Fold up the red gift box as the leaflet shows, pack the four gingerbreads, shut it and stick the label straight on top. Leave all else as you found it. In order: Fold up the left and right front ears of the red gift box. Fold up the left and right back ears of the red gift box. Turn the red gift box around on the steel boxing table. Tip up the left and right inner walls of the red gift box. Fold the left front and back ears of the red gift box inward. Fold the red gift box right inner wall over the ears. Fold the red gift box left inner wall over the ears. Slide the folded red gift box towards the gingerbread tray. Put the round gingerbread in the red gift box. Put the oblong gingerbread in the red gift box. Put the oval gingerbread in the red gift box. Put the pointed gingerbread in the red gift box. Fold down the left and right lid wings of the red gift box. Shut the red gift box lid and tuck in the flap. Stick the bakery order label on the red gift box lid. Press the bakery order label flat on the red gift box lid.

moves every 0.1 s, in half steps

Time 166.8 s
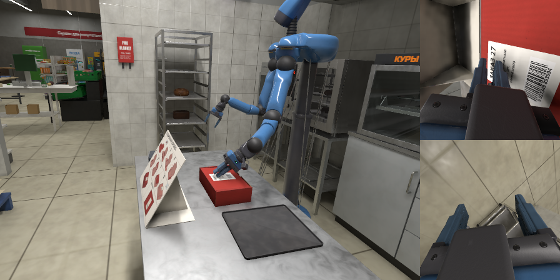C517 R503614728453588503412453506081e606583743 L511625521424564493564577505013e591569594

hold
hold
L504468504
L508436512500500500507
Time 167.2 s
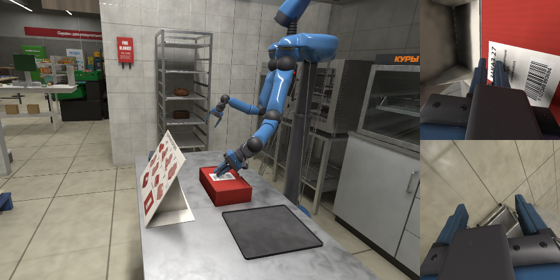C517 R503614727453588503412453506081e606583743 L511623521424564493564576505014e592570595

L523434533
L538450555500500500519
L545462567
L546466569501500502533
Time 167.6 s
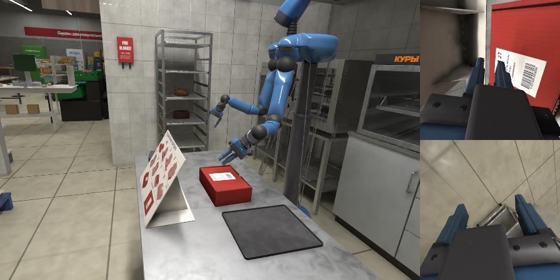C517 R503614727453588503412453506081e606583743 L518611531424564493564576505028e598577607

L546470569
L545472567502502499518
L545472567
L543472564
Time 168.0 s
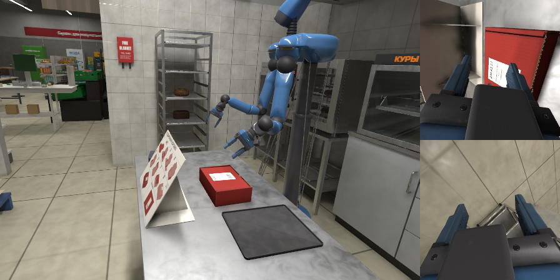C517 R503614727453588503412453506081e606583743 L528604546424565493564576506060e606583621

L527482540
L510494515
L501500502
hold
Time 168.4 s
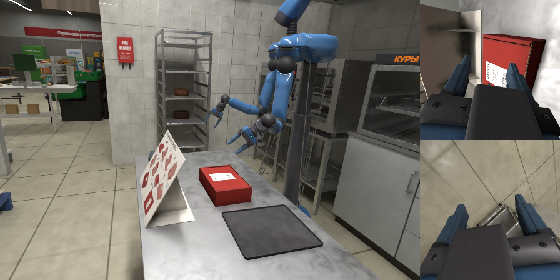C517 R503614728453588503412453506081e606583743 L532602551424565493564576506060e608584626

hold
hold
L501498502
hold
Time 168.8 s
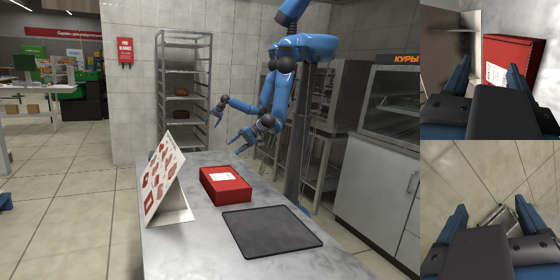C517 R503614727453588503412453506081e606583743 L531602551424565494564576506060e608584625

hold
hold
hold
hold
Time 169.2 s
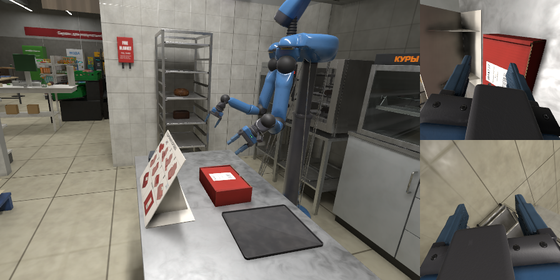C517 R503614727453588503412453506081e606583743 L531602551424565494564576506060e608584625

hold
hold
hold
hold
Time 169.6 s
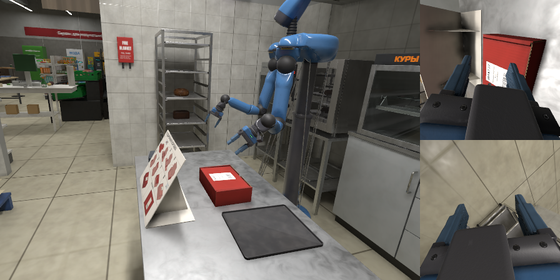C517 R503614727453588503412453506081e606583743 L531602551424565494564576506060e608584625

done
